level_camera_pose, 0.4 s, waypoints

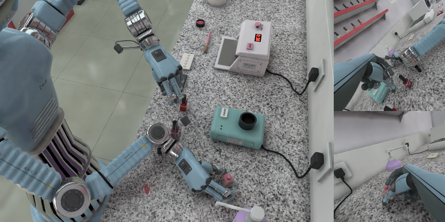R 163 785 358, 82 53 21, 29 -7 -95, 46, tips 16 58 127, 26 120 127, 7 121 127, -9 63 72, -20 60 62. L -8 677 596, 10 99 -9, -52 13 84, 34, tips 16 -64 127, 25 -115 128, 6 -114 127, -9 -63 71, -21 -60 63. Camera 815, -1 78 62, 100 2 0
R541696340582553521529493405046t500500500i500500500m500500500r500500500l500500500 L498669399510599491448513584034t500500500i500500500m500500500r500500500l500500500

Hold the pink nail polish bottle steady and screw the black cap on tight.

R541696339582553521528494404046t500499500i499500500m499500500l501500500 Li500500499l501500500
